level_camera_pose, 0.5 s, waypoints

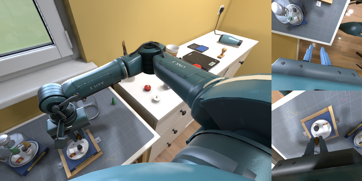R -210 442 216, -1 100 0, -87 0 -48, 17. L -396 333 12, 0 100 0, 64 0 -77, 26. Base. Camera 530, 0 69 72, 100 0 0
R447611304499600500413500452017 L401583253500600500564500423026 B500500500

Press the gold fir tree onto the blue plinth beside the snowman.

R448613304499600500413499452000 L401583253500600500563500423026 B499500500
